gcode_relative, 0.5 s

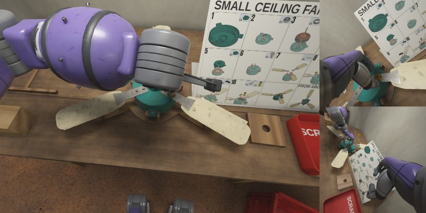R 364 -416 323, 0 -1 -100, 74 67 0, 16, tips 17 25 106, 17 69 108, 6 44 74, -10 40 66. L 417 -4 117, 0 0 -100, -100 7 0, 33, tips 15 -23 124, 23 -71 126, 6 -71 125, -10 -40 66. Base. Head 6 61. Camera 159 6 469, 48 5 -88, 10 -100 0

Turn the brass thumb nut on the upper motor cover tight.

T1 G91 G1 X0.0 Y0.0 Z0.0 A0.0 B0.0 C0.0 S16.1
T2 G91 G1 X-1.0 Y-6.0 Z18.1 A0.0 B0.0 C-3.8 S33.1
